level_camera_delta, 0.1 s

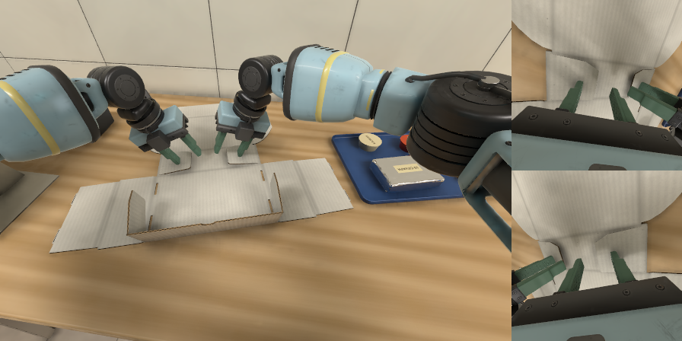R -66 375 451, -38 92 7, 91 36 21, 50. L -170 375 430, 35 92 19, 92 -37 10, 50. Base. Head -10 45. Camera 1210, 0 71 71, 100 0 0

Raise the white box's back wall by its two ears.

R500502500500500500501 L500501500500500500500 B500500500
